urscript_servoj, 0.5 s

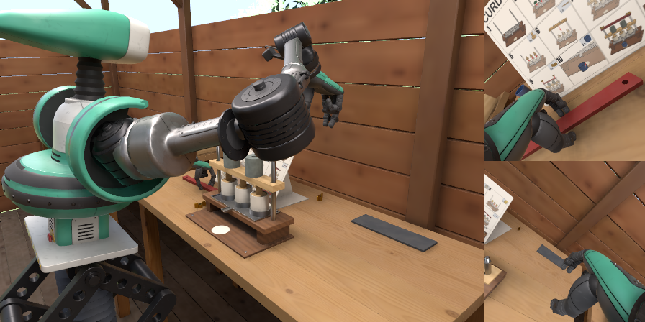R joints 131 66 -97 110 -95 81 -136, 509 -259 388, 0 0 -100, 100 -1 0, 60, tips 15 9 124, 23 84 125, 6 84 125, -10 40 66, -21 39 59. L joints 61 70 -76 86 55 -31 35, 575 422 17, 8 0 -100, -100 -5 -8, 36, tips 15 -20 124, 24 -71 126, 6 -72 125, -10 -40 66, -21 -39 60. Torso joints 236. Base. Camera -154 -842 553, 57 77 -28, 80 -60 -3
servoj([2.2927, 1.1581, -1.6881, 1.9152, -1.6552, 1.4187, -2.3653]) # right
rq_move(96) # right
set_thumb([0.015, 0.009, 0.124]) # right
set_index([0.023, 0.084, 0.125]) # right
set_middle([0.006, 0.084, 0.125]) # right
set_ring([-0.010, 0.040, 0.066]) # right
set_little([-0.021, 0.039, 0.059]) # right
servoj([1.0694, 1.2291, -1.3252, 1.4964, 0.9605, -0.5376, 0.6173]) # left
rq_move(159) # left
set_thumb([0.015, -0.020, 0.124]) # left
set_index([0.024, -0.071, 0.126]) # left
set_middle([0.006, -0.072, 0.125]) # left
set_ring([-0.010, -0.040, 0.066]) # left
set_little([-0.021, -0.039, 0.060]) # left
set_torso([0.236])
set_base([0.000, 0.000, 0.0000])

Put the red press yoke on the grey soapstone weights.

servoj([2.2924, 1.1560, -1.6883, 1.9132, -1.6551, 1.4186, -2.3654]) # right
servoj([1.0676, 1.2259, -1.3258, 1.4920, 0.9567, -0.5339, 0.6190]) # left
rq_move(227) # left
set_thumb([0.015, -0.028, 0.124]) # left
set_index([0.024, -0.062, 0.126]) # left
set_middle([0.006, -0.062, 0.125]) # left
set_ring([-0.011, -0.040, 0.066]) # left
set_little([-0.021, -0.038, 0.060]) # left
set_base([0.000, 0.000, 0.0001])
